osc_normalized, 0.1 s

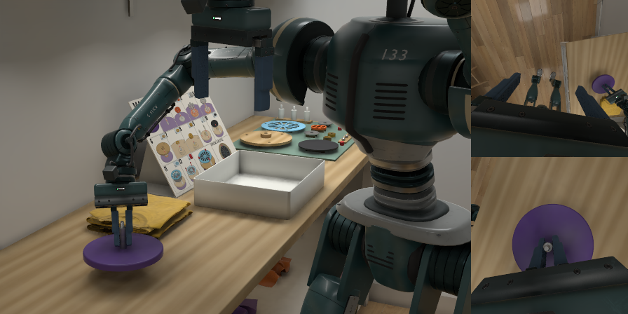R 376 -415 82, 26 37 -89, 82 -58 0, 14. L 508 50 478, 0 0 -100, 0 -100 0, 110. Base. Camera 1175 743 668, -67 -69 -28, -72 70 0

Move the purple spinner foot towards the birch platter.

[0.036, 0.095, 0.045, 0.000, 0.000, 0.000, 1.00, 0.000, 0.000, 0.000, 0.000, 0.000, 0.000, -1.00, 0.000, 0.000, 0.000]
